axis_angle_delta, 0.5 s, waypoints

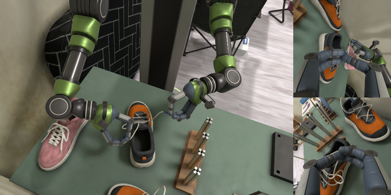R 560 -18 144, 28 76 -59, 75 -55 -36, 0, tips 0 -5 129, 12 1 131, -12 3 132. L 464 103 190, 67 -56 -49, 9 -60 80, 0, tips 0 6 129, 12 -4 131, -12 -6 131. Base. Camera 810 71 790, -55 -8 -83, -22 98 4

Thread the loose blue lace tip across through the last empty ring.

right position: 0.2 0.4 0.7; rotation: -0.29 -0.82 0.49 8.1; thumb: 0.0 0.8 -0.5; index: 0.0 -0.5 -0.3; middle: 0.0 -0.8 -0.5
left position: 0.0 0.0 0.0; thumb: 0.0 -0.1 -0.1; index: 0.0 0.0 0.0; middle: 0.0 0.3 -0.2
base: 0.0 0.0 0.0
